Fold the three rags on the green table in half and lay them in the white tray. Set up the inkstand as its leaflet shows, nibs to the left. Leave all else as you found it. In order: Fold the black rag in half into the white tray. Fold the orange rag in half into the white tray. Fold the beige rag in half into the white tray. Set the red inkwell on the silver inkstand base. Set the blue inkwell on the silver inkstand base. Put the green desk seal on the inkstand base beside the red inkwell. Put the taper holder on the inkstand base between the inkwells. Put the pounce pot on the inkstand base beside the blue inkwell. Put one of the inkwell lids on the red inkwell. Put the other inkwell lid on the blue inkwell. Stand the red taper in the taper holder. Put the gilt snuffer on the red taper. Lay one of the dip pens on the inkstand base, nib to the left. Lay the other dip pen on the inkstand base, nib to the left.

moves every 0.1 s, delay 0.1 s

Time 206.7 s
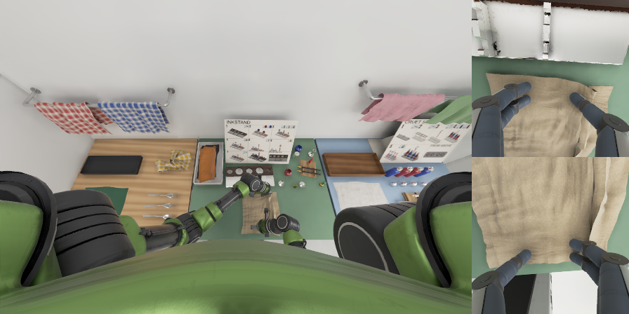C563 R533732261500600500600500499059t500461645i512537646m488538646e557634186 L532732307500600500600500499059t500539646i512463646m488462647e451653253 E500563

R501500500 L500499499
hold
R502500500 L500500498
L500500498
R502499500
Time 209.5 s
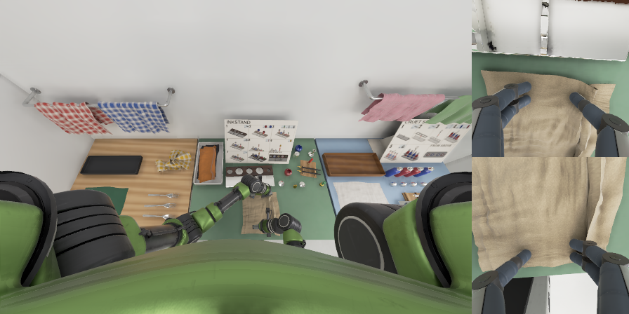C563 R536734261500600500600500499059t500461645i512537646m488538646e549634187 L533734306500600500600500499059t500539646i512463646m488462647e451653253 E500563

R500504499 L500503500
hold
hold
hold
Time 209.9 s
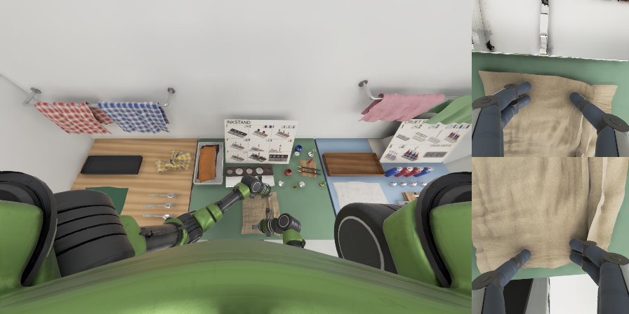C563 R536735262500600500600500499059t500461645i512537646m488537646e549635188 L533735306500600500600500499059t500539646i512462646m488462647e452653254 E500563

Rt500505501i500495501m500495501 Lt500495500i500505500m500505500
Rt500505500
Ri500495500 Lt500495500
Rt500505500i500495500m500495500 Lt500495500i500505500m500505500
Rt500505500i500495500m500495500 L500502500t500495500
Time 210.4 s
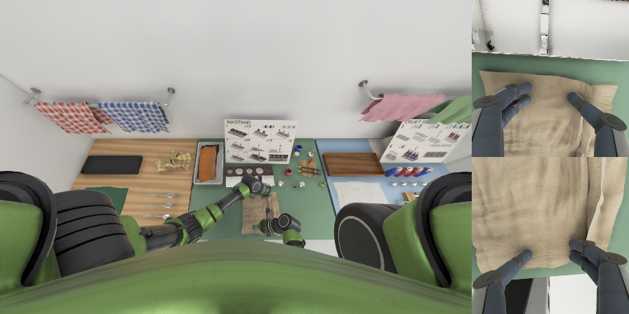C563 R536735262500600500600500499055t500464645i512536647m488536647e549635187 L533735306500600500600500499054t500534646i512464646m488463647e452653254 E500563

Ri500495500m500499500 Lt500495500i500505500m500501500
R499503499t500502500i500495500 Lt500494500
Rt500499500 Lt500494500
Rt500501500i500499500m500499500 Lt500494500
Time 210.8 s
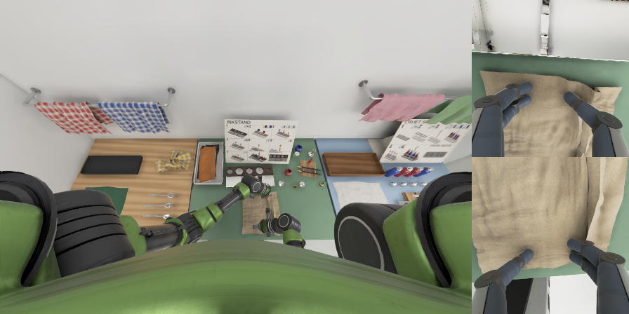C563 R536735262500600500600500499053t500465646i512534647m488537647e549635188 L533735306500600500600500499047t500528646i512465647m488463647e452653254 E500563

Rt500512497i500491498m500491499 Lt500494500i500501500
Rt500524493i500482496m500482497 Lt500494500
Rt500531489i500475493m500475494 Lt500494500i500501500
Rt500523491i500479494m500473494 Lt500494500i500501500m500501500
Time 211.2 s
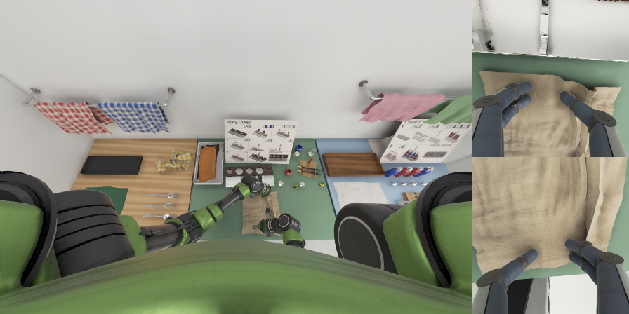C563 R536735261501600500600499499037t500476643i512527645m488535646e549635187 L533735306500600500600500499042t500522646i512464647m488462647e452653254 E500563

Rt500516494i500483495m500480494 Lt500493499i500501500
Rt500510498i500488497m500486497 Lt500493499
Rt500507499i500490498m500490498 Lt500493499
Rt500508498i500489498m500490498 Lt500495500
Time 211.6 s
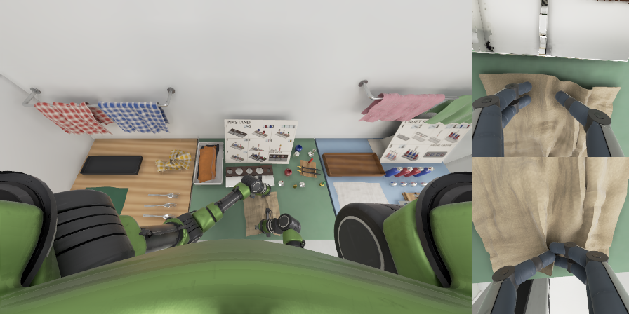C563 R536735261500600500600500499000t500498636i512507641m488510641e549635188 L533735306500600500600500499035t500515646i512464646m488463647e452653254 E500563

Rt500510496i500488496m500488496 Lt500495500
Rt500511495i500488495m500488495 Lt500495500
Rt500512494i500487494m500487494 Lt500495500
Rt500513494m500486494 Lt500495500
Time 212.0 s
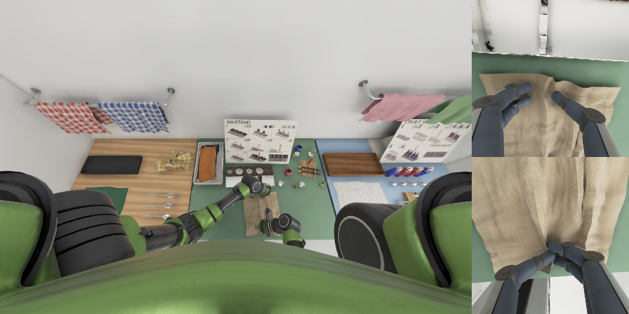C563 R536735261500600500600500499000t500498638i512506642m488509643e549635188 L533735306500600500600500499029t500509646i512464646m488463646e452653254 E500563

Ri500486494 Lt500495500
Lt500494500
Rt500513493m500485494 Lt500490495i500509499m500509499
Ri500485493m500485493 Lt500480488i500519497m500519497
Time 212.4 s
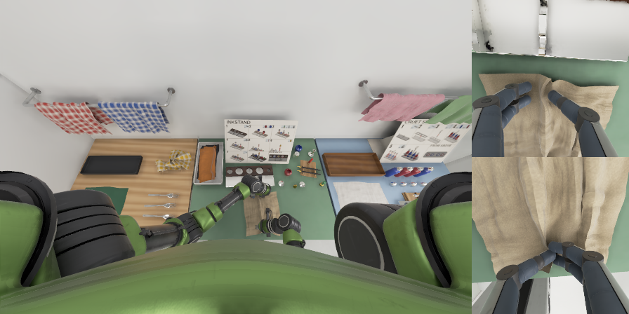C563 R536735261500600500600500499000t500499639i512506643m488509644e549635188 L533734306500600500600500499023t500504646i512463647m488463647e452653254 E500563

Rt500514492 Lt500475482i500526494m500526494
Rm500485493 Lt500481487i500523494m500521494
Ri500485493 Lt500490494i500516495m500515496
hold
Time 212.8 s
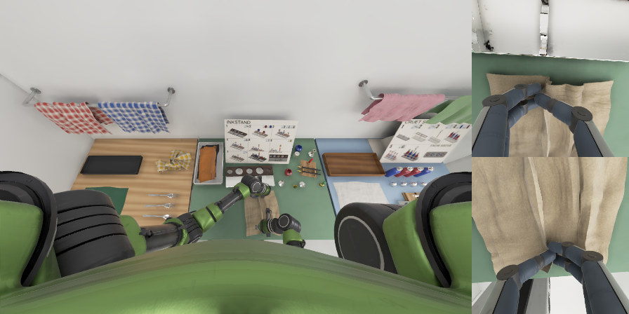C563 R536735261500600500600500499000t500499639i512506643m488509644e549635187 L533735306500600500600500499000t500487636i512478644m488479644e452653254 E500563

Li500516495
Li500517495
Ri500485493m500484493 Lm500514495
R500500499 L499499500
R499497499 L499496500i500517494m500514495
R499493499t500515492 L499492500
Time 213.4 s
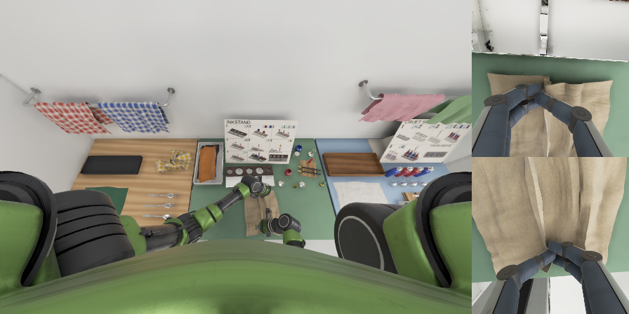C563 R536735261500600500600500499000t500499639i512505644m488508644e549635187 L533735306500600500600500499000t500487637i512479645m488480645e452653254 E500563

R499488498i500484492 L500487500m500514495
R499484498m500484492 L500483501
R498482498m500483492 L500482501
R498481498t500515491 L499481502i500516494
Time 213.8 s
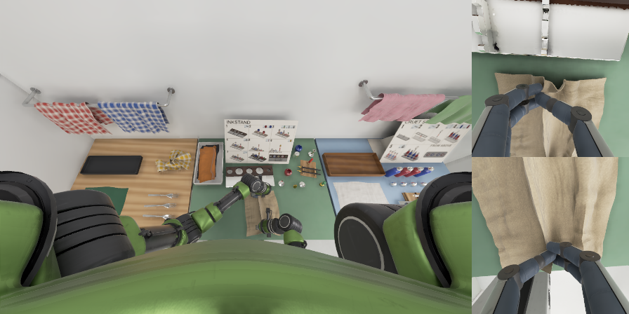C563 R535731261500600500600500499000t500500639i512503643m488508645e550633186 L533730306500600500600500499000t500487637i512480645m488480645e451653253 E500563

R498481498 L500481502
R498480499 L499480502
R495479500 L499478503
R493476501 L498476505
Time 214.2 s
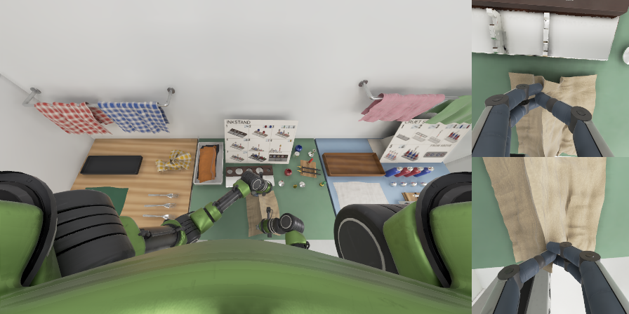C563 R535724261500600500600500499000t500500639i512503643m488508645e552631183 L533724306500600500600500499000t500487637i512480645m488480645e450654252 E500563

R492474503 L498474506
R492473504 L497473506m500515495
R491473504i500486493 L497472506
R490473504 L497472506
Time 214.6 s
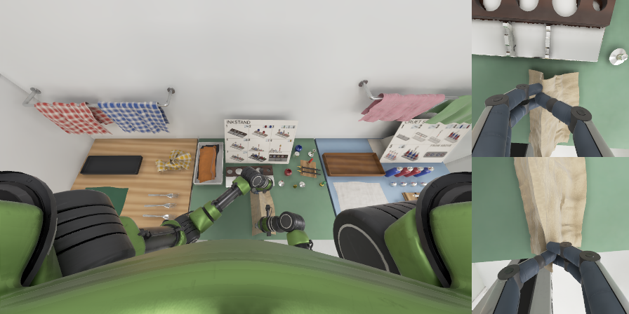C563 R532715262500600500600500499000t500500639i512503643m488508645e560630182 L532715308500600500600500499000t500487637i512480645m488480645e449654252 E500563

R490473504 L497472507
R491476503 L497475506
R493480502 L498479505
R495486501 L498486504
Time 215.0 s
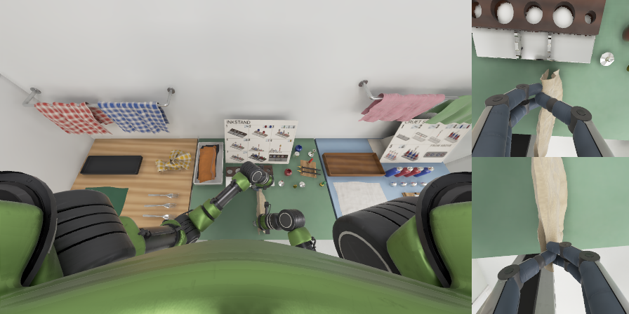C563 R529706264500600500600500499000t500500639i512503643m488508645e569629183 L531706310500600500600500499000t500487637i512480645m488481645e449654252 E500563

hold
hold
hold
R499500498
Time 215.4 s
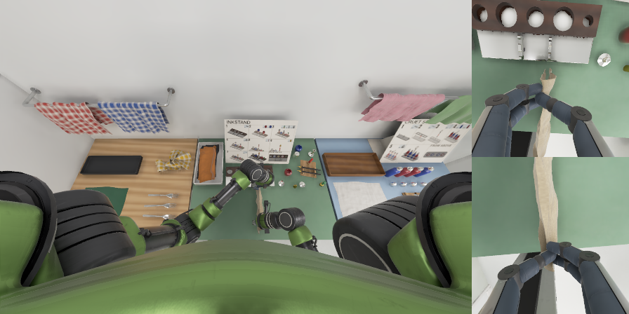C563 R529704264500600500600500499000t500500639i512503643m488508645e572629184 L531704310500600500600500499000t500487637i512480645m488481645e450654253 E500563

L500499501
hold
L500499501500500500500
hold
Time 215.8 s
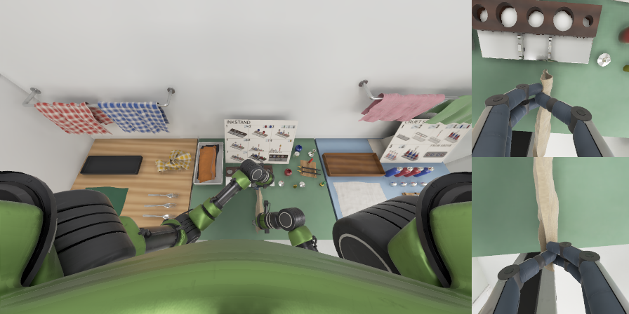C563 R528704264500600500600500499000t500500639i512503643m488508645e572629184 L531704310500600500600500499000t500487637i512480645m488481645e450654253 E500563

hold
hold
hold
hold
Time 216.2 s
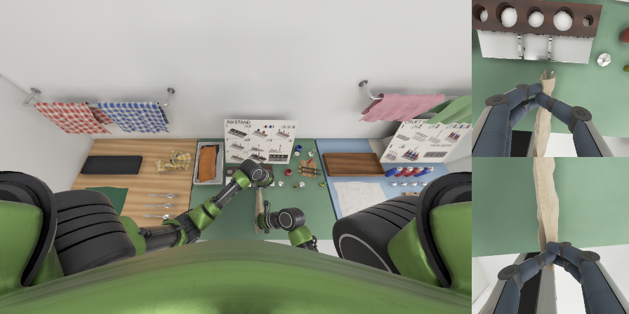C563 R528704264500600500600500499000t500500639i512503643m488508645e572629184 L531704310500600500600500499000t500487637i512480645m488481645e450654253 E500563

hold
hold
hold
hold
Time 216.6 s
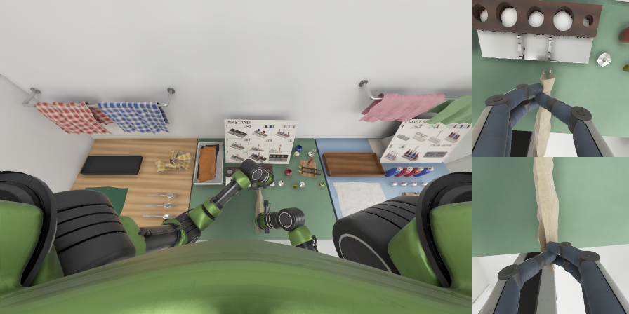C563 R528704264500600500600500499000t500500639i512503643m488508645e572629184 L531704310500600500600500499000t500487637i512480645m488481645e450654253 E500563

hold
hold
hold
hold
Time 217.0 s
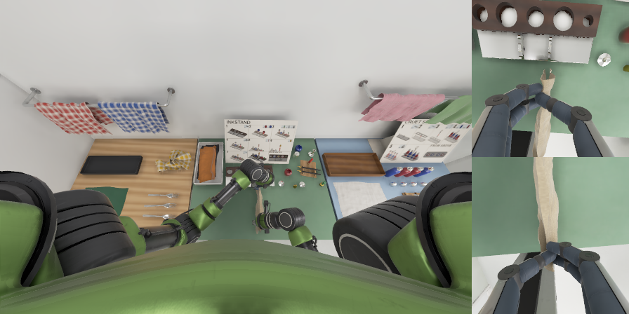C563 R528704264500600500600500499000t500500639i512503643m488508645e572629184 L531704310500600500600500499000t500487637i512480645m488481645e450654253 E500563

hold
hold
hold
R493499502 L493498504
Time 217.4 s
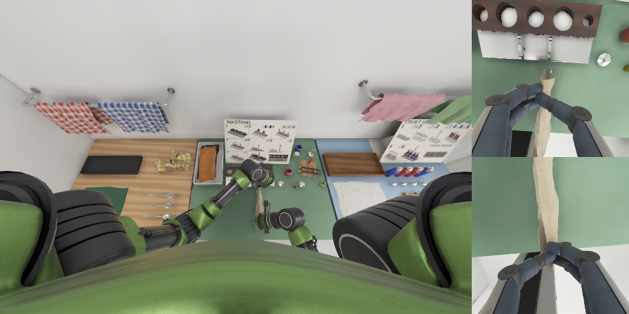C563 R528704264500600500600500499000t500500639i512503643m488508645e572629184 L531704310500600500600500499000t500487637i512480645m488481645e450654253 E500563

R485498506 L485496508501500500500
R474495511500500501500 L473494513
R466493516501500501500 L465493517502500499500
R460492518502500502500 L460492520503500499500
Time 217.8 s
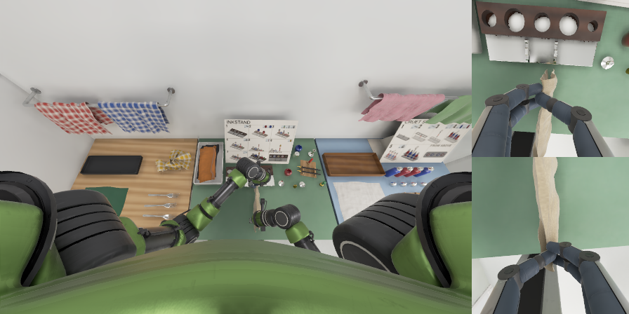C563 R523703267499600501600501499000t500500639i512503643m488508645e578631189 L526702313500600500600500499000t500487637i512480645m488481645e448654252 E500563

R457491518502500502500 L458491521503500499500
R456491518 L458491521503500500500
R456491518501500503500 L458490520503500499500
R457491518501500503500 L458491520
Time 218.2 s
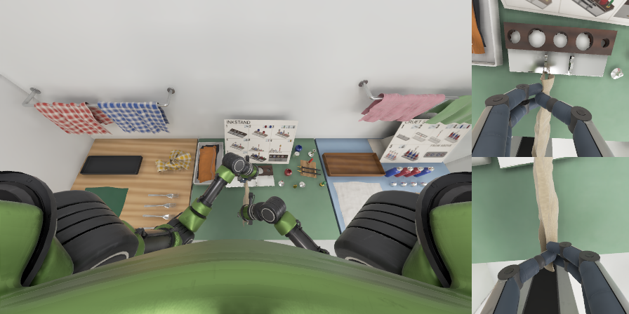C563 R510700273498600503600502499000t500500639i512503643m488508645e585639205 L512699319501600503600499499000t500487637i512480645m488481645e444654248 E500563

R458491518502500503500 L458491520503500499500
R457491519 L458491520503500500500
R457491519502500502500 L458491520503500500500m500515494
R457491519 L458491520503500500500
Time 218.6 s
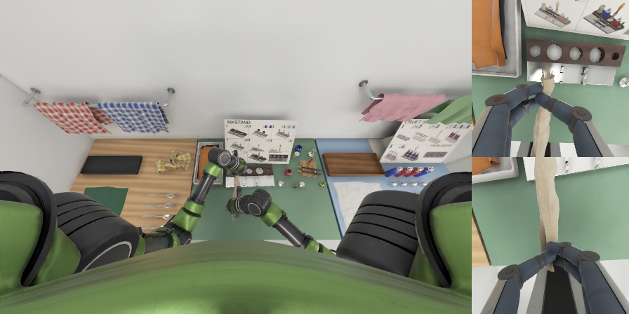C563 R496697280495600505600505499000t500500639i512503643m488508645e581646218 L498697326503600506600497499000t500487637i512480645m488481645e442654246 E500563

R458491519502500502500 L459491521
R460492521502500503500 L460492523503500500500
R462494524502500503500 L462493526503500499500
R464496527502500503500 L464495529504500499500
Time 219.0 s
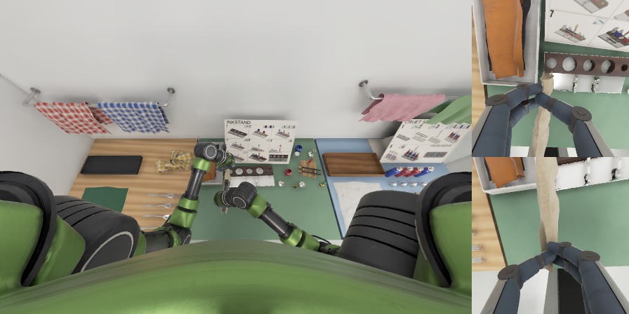C563 R482694288493600507600507499000t500500639i512503644m488508645e572651229 L485694334503600509600497499000t500487637i512480645m488481645e443654246 E500563

R466498530503500503500 L467497532504500499500
R468499532503500503500t500515491 L468498534504500498500
R468499533503501503500 L469499534504499498500
R468499534503501503500 L469498535504499498500
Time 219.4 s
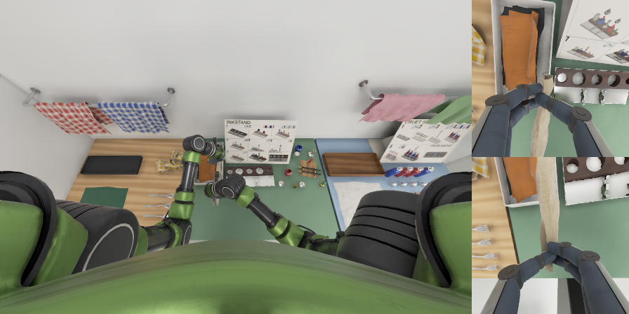C563 R471693298490599510599510499000t500500639i512503644m488508645e561653237 L474693344506599513600494499000t500487637i512480645m488481645e443654252 E500563

R468499534503501503500 L469498535505499499500
R469499534503500503500 L469498535505500498500
R469499533503500503500 L469499534505500498500
R469498533504500503500 L469499534504500498500
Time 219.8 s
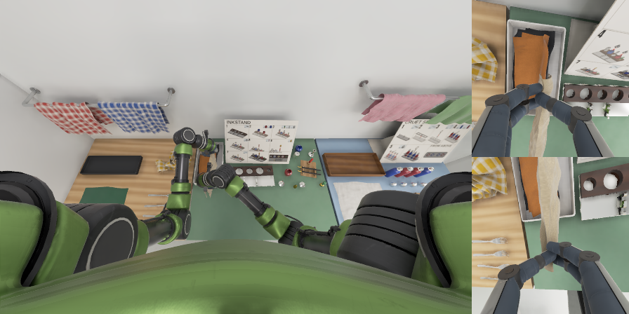C563 R460693310487598513599513499000t500500639i512503644m488508645e551654246 L464693356508598518600492500000t500487637i512480645m488481645e442653260 E500563

R469498533504500503500 L470499534504500498500
R469498534504500504500 L470498534504500499500
R469499534503500504500 L470498534504499499500
R469500532503501504500t500515491i500485492 L470499532504499498500
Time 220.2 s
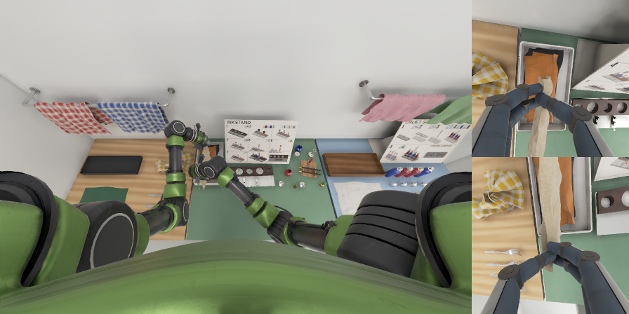C563 R450693322484597517599517499000t500500639i512503644m488508645e542653254 L453693368510597522599489499000t500487637i512480645m488481645e440651269 E500563

R469501529503501503500 L470500529504499498500
R469504524503501502500 L469503524504500498500
R471505518503500502500m500482491 L471505518
R479505510 L480505510502500499500
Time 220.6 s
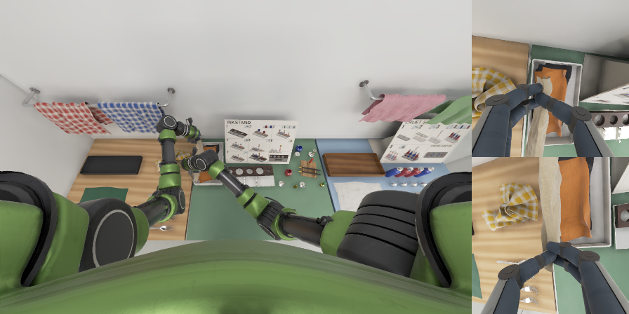C563 R439694332481596520598520499000t500500639i512503644m488508645e533650262 L443693378513596526599487500000t500487637i512480645m488481645e436648278 E500563

L490502504
hold
hold
hold
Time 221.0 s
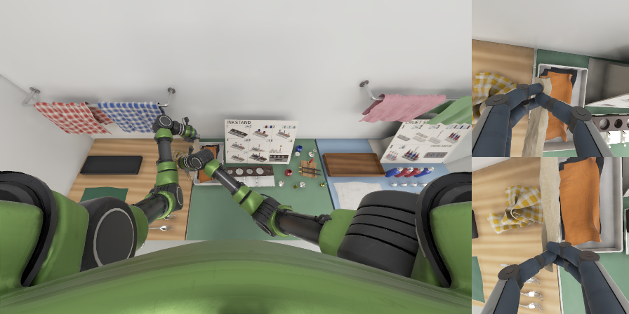C563 R435695334480596521598520499000t500500639i512503644m488508645e529649265 L439694380514595527599486500000t500487637i512480645m488481645e434647280 E500563

R501499499
hold
R495501502 L495501503
R485504506501500500500 L485504507501500500500
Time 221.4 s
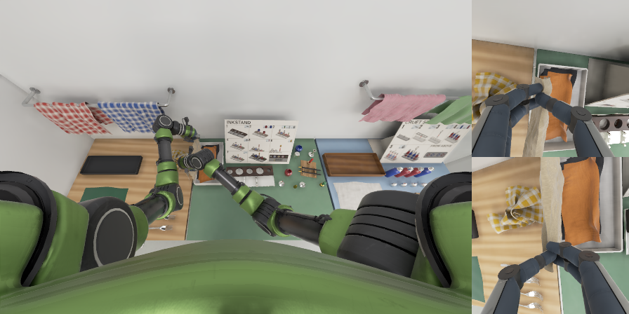C563 R435695334480596521598521499000t500500639i512503644m488508645e529649265 L439694380513595527599486500000t500487637i512480645m488481645e434647281 E500563

R478508509502500501500 L478507510502500499500
R477510510 L477511511
R483513507 L483513508502500499500
R492514504501501501500 L492515504
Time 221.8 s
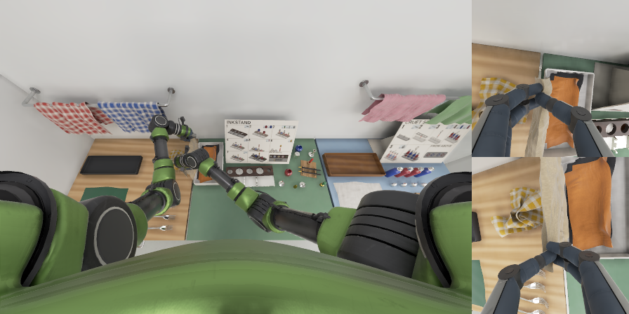C563 R428698337480595523598521499000t500500639i512503644m488508645e524646268 L432697383515595528599485499000t500487637i512480645m488481645e431645284 E500563

R499517500 L499516501
R503517498 L503516499
R507516498500500500500 L507515499500500501500
R512513499499499500500 L511513499499500502500
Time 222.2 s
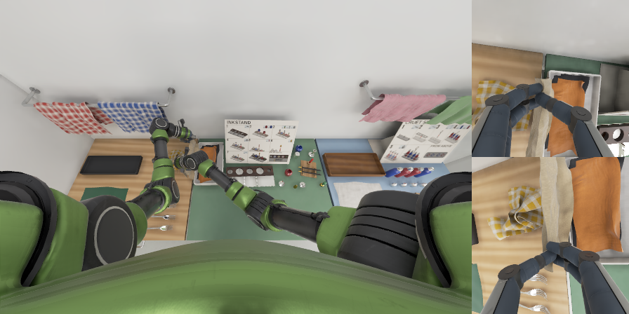C563 R427704338479595524598522499000t500500639i512503644m488508645e522645269 L431703384515595529599485499000t500487637i512480645m488481645e430644285 E500563

R516510499 L516510500499500503500
R518508499498499499500 L519508500499500503500
R519507498 L520508499499500504500
R519508499498500499500 L520507499499500504500
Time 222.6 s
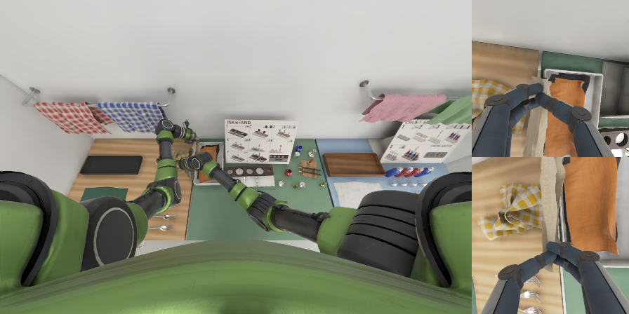C563 R432707338480595522598521499000t500500639i512503644m488508645e525646268 L436707384512595528599488500000t500487637i512480645m488481645e432644285 E500563

R519508498 L520507499498500504500
R518507499498500499500 L520507500498500503500
R519507499 L519508500498500503500
R519507499498499499500 L519508500499500504500
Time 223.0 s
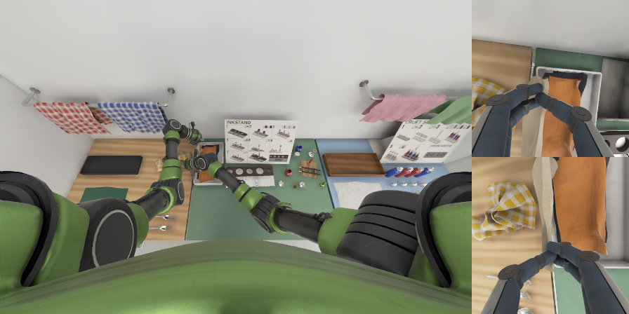C563 R438710338481596520598520499000t500500639i512502644m488508645e528648267 L442710384508596525600492500000t500487637i512480645m488481645e435645285 E500563

R518508498 L518508499499500504500
R518509498498499499500 L519508499499501504500
R518509498498500499500 L518509499499500504500
R517509499498500499500 L517509500498500504500
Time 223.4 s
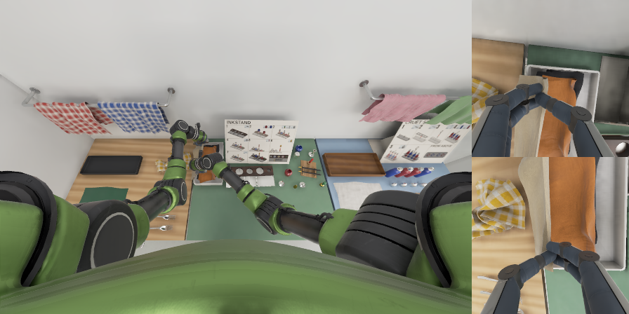C563 R444713338481597518598519499000t500500639i512502644m488508645e531649266 L448713384503597524600497500000t500487637i512480645m488481645e438645286 E500563

R517509499498500499500 L516509500498500504500
R517509499498499499500 L517509500499501504500
R516509499498499499500 L516509500499500504500
R514509498498500499500 L515509499500500504500
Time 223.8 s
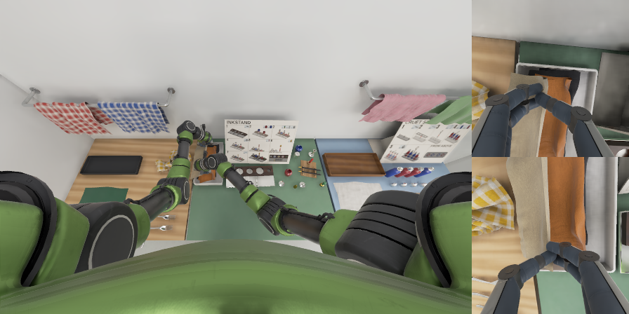C563 R449717338482597516598518499000t500500639i512502644m488508645e533649265 L453717384499598522600501499000t500487637i512480645m488481645e440644287 E500563

R514510498 L514509499500500504500
R513510498499500499500 L514510499500500503500
R512510498499499499500 L513510499500500503500
R512509499 L513509500500500503500
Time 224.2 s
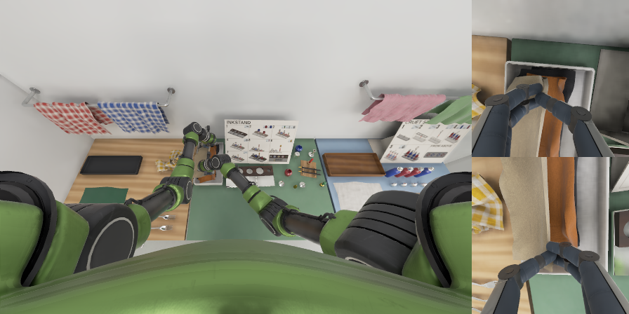C563 R454720338483598514598517499000t500500639i512502644m488508645e535650265 L458720384494598521600506500000t500487637i512480645m488481645e442644288 E500563

R511509499499500499500 L512508499501500503500
R510507499499500499500 L510506500501500503500
R507505498 L507505499
hold
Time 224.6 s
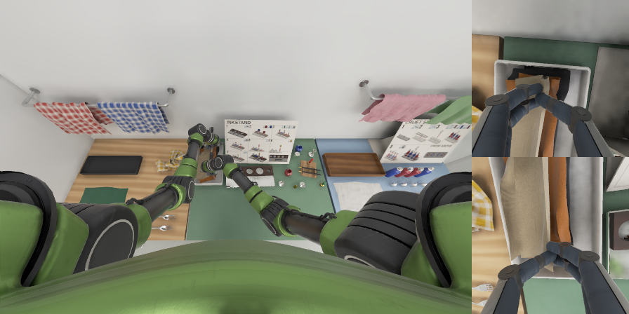C563 R457723338484598513599516499000t500500639i512502644m488508645e536650265 L461723384491597522600509500000t500487637i512480645m488481645e444643288 E500563

hold
hold
R499496498 L498494500
R497490498 L496489499500500499500
R493483498501500500500 L493482499500500498500
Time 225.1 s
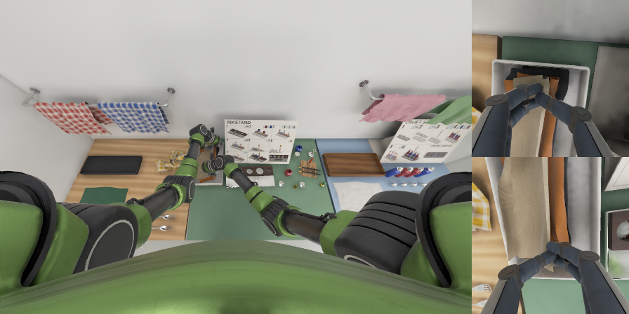C563 R458723338484598513599516499000t500500639i512502644m488508645e536650265 L462724384490597522600510500000t500487637i512480645m488481645e445643289 E500563

R491478498501500501500 L491477499
R490475498501500501500 L489473500500500497500
R489473498501500501500 L489472500
R489473499 L488472500500501497500
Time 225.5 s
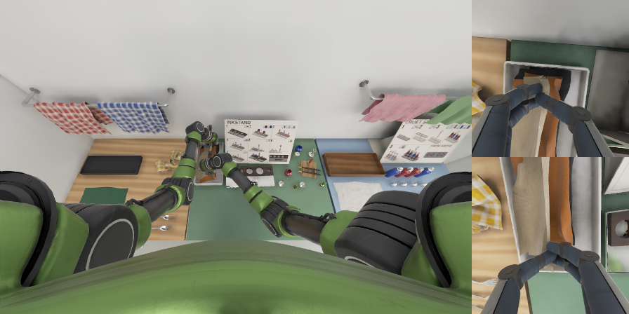C563 R455717338483598514599517499000t500500639i512502644m488508645e536650264 L459717384492597522600508500000t500487637i512480645m488481645e443644287 E500563

R488473499501500501500 L488472499501501497500
R488474499502500501500 L486473499501500496500
R486474498 L486474499502500496500
R486475498502501501500 L484474499502500496500
